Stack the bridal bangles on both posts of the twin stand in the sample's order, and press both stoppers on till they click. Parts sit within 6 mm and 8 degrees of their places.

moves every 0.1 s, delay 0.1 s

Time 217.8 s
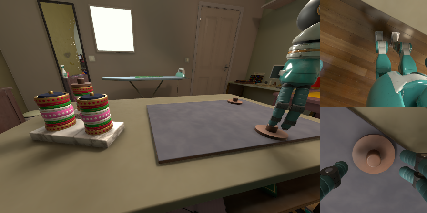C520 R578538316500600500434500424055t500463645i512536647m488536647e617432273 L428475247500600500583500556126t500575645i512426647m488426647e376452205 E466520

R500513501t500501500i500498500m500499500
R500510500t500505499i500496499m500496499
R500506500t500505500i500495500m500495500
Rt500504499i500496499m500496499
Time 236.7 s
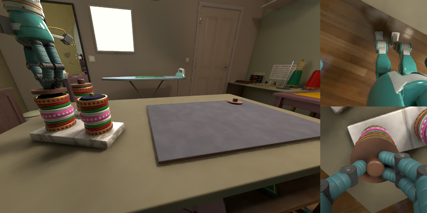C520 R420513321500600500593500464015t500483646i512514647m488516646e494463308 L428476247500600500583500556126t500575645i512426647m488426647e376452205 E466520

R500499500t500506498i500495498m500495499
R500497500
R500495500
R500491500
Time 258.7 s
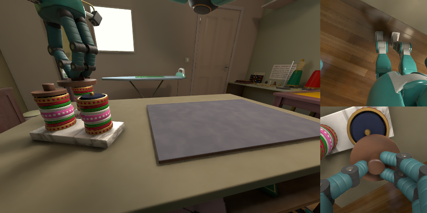C520 R448506307500600500593500464012t500486645i512516646m488515646e521461325 L428475247500600500583500556126t500575645i512426647m488426647e376452205 E466520

hold
R500500500
R500500502
R503503511
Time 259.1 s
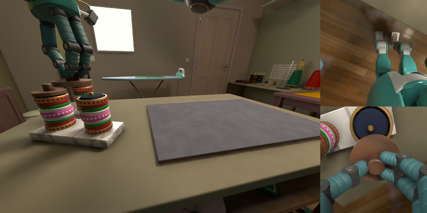C520 R448506307500600500593500464012t500486645i512516646m488515646e521461325 L428475247500600500583500556126t500575645i512426647m488426647e376452205 E466520

R505506520
R506509523
R505511519
R503512510
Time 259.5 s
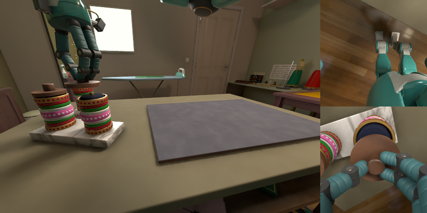C520 R450509315500600499593500464012t500486645i512516646m488515646e524463327 L428475247500600500583500556126t500575645i512426647m488426647e376452205 E466520

R501511503501500500500
R500509500
R499506500
R500504500
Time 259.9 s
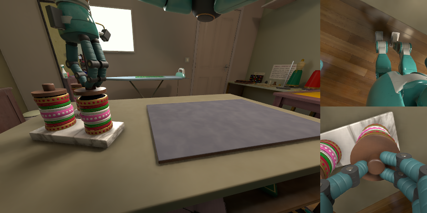C520 R451513316500600500593500464012t500486645i512516646m488515646e525465327 L428475247500600500583500556126t500575645i512426647m488426647e376452205 E466520

Rt500507497i500495498m500492496
hold
hold
R500504500t500510496i500493498m500490496
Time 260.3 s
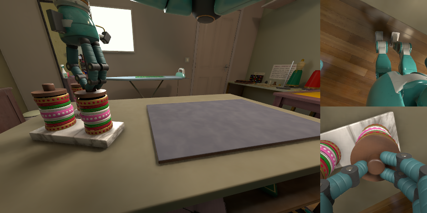C520 R451514316500600500593500464013t500485645i512516646m488515646e525465327 L428475247500600500583500556126t500575645i512426647m488426647e376452205 E466520

R500508500t500512495i500492497m500489496
R500510501t500513494i500491497m500487495
R500513501t500515494i500489497m500486495
R500516501t500517493i500488496m500484494
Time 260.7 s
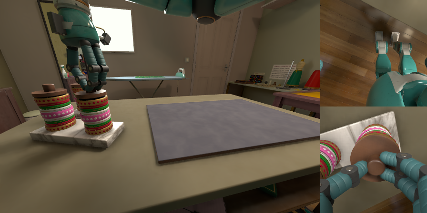C520 R450515317499600500593501464012t500486644i512516645m488514645e525466327 L428475247500600500583500556126t500575645i512426647m488426647e376452205 E466520

R500517501t500518492i500487495m500485495
R500517501
R500516501
hold
hold
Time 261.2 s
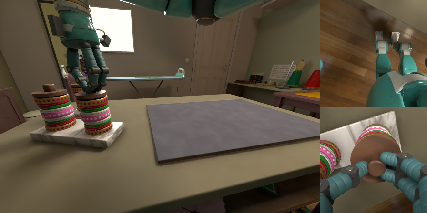C520 R450515317499600500593501464011t500487643i512516644m488514645e525467328 L428476247500600500583500556126t500575645i512426647m488426647e376453205 E466520

R501509501t500512496i500491498m500489497
R501503501t500508497i500494499m500492498
R500500501t500506499i500496500m500494499
R500498501t500504499i500497500m500495499
R500496501t500502499i500498500m500496499
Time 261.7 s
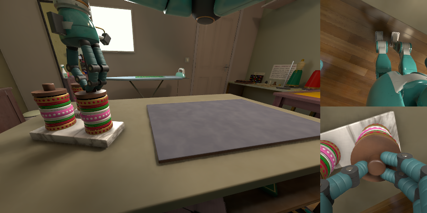C520 R450514316500600500593500464013t500486644i512517646m488515646e525466327 L428475247500600500583500556126t500575645i512426647m488426647e376452205 E466520

R500494501t500502499m500497499
R500495501500500500500t500501500i500499500
Rm500497499
R500497500t500501500i500499500m500497499
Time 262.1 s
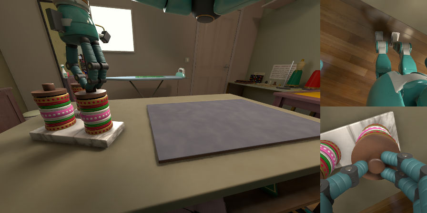C520 R451513316500600500593500464015t500484645i512517646m488516647e525465327 L428475247500600500583500556126t500575645i512426647m488426647e376452205 E466520

R500498500t500501500i500500499
Ri500500499m500498500
Rt500501500i500501500m500499500
Rt500499500m500501500
Rt500498500i500502501m500502500
R500500500t500496500i500504501m500504500
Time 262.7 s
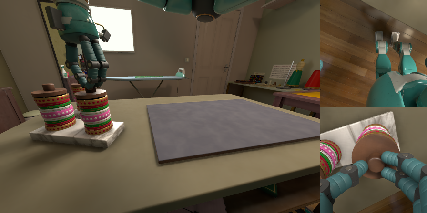C520 R450513316500600500593500464017t500483645i512518646m488518647e525465327 L428475247500600500583500556126t500575645i512426647m488426647e376452205 E466520

Rt500495500i500505500m500505500
Rt500487500i500512500m500511499
Rt500480500i500519500m500518499
Rt500474500i500525500m500524499
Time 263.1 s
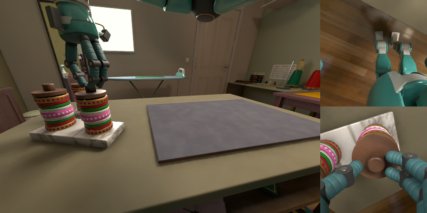C520 R450512316500600500593500464039t500472646i512529647m488527647e525465327 L428475247500600500583500556126t500575645i512426647m488426647e376452205 E466520

Rt500472500i500528500m500528500
Rt500472500i500528500m500529500
Rt500471500i500529500m500528500
Rm500521500
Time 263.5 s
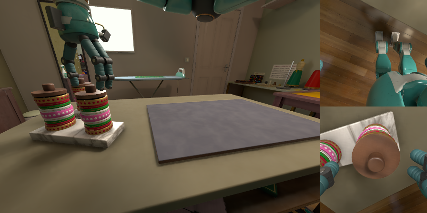C520 R450512316500600500593500464106t500438647i512562648m488561647e525465327 L428475247500600500583500556126t500575645i512426647m488426647e376452205 E466520

Rt500489500i500512499m500513499
Rt500494498
Rt500497499
Rm500501500
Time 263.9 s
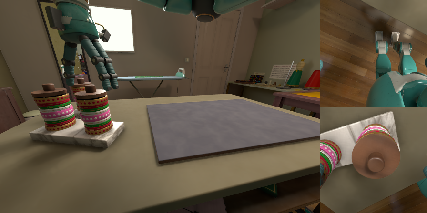C520 R450512316500600500593500464126t500425645i512574647m488573647e525465327 L428475247500600500583500556126t500575645i512426647m488426647e376452205 E466520

hold
R500499500
Rt500501500
R500498501
R503492501
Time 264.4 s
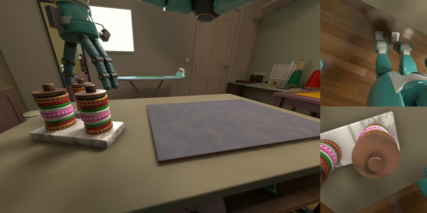C520 R450512316500600500593500464126t500425645i512574647m488574647e525465327 L428475247500600500583500556126t500575645i512426647m488426647e376452205 E466520

R508485502
R519480506
R531479509
R539480512
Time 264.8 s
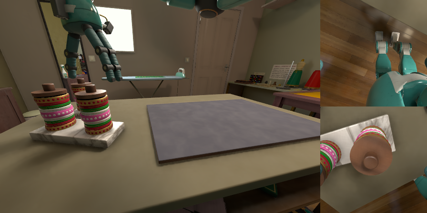C520 R456505318500600500593500464126t500425645i512574647m488574647e532461329 L428475247500600500583500556126t500575645i512426647m488426647e376452205 E466520

R542482513
R543485513
R543487513e544483499
R542489513e544481496
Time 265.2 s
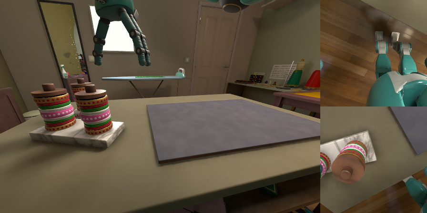C520 R474498324500600500593500464126t500425645i512574647m488574647e550456330 L428475247500600500583500556126t500575645i512426647m488426647e376452205 E466520

R540491512e540489495
R531497509e530497496
R521499507
R510500503
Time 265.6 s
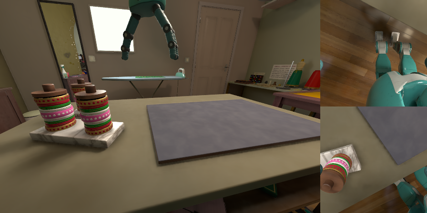C520 R489495329500600500593500464126t500425645i512574647m488574647e564453328 L428476247500600500583500556126t500575645i512426647m488426647e376452205 E466520

hold
hold
hold
hold
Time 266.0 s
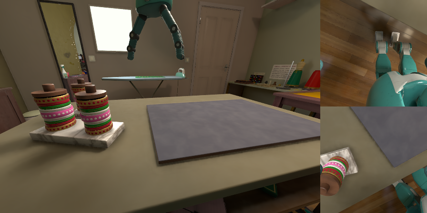C520 R491495329500600500593500464126t500425645i512574647m488574647e565453328 L428476247500600500583500556126t500575645i512426647m488426647e376452205 E466520

hold
hold
hold
hold
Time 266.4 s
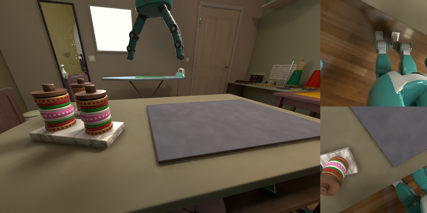C520 R491495329500600500593500464126t500425645i512574647m488574647e565453328 L428476247500600500583500556126t500575645i512426647m488426647e376452205 E466520

hold
hold
hold
hold
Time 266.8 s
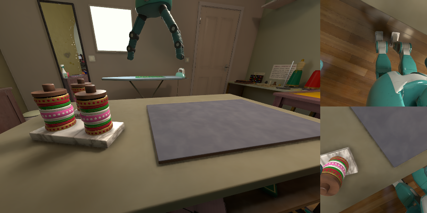C520 R491495329500600500593500464126t500425645i512574647m488574647e565453328 L428476247500600500583500556126t500575645i512426647m488426647e376452205 E466520

done
